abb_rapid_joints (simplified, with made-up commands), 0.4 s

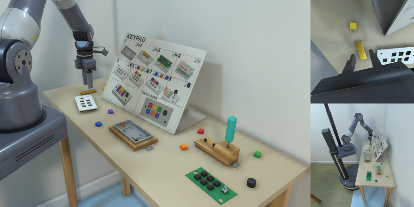R joints -15 51 86 0 43 45, 519 119 846, -1 0 -100, -50 -87 1, 42. Torso joints 533. Camera -389 -670 1308, 81 40 -43, 45 -89 1
MoveAbsJ [-14.7,51.2,86.2,-0.2,42.8,44.7], v10, fine, tool0;
g_MoveTo 42.5;
Set_torso [532.6];

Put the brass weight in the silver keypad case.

MoveAbsJ [-15.0,54.8,85.4,-0.1,39.8,43.7], v80, fine, tool0;
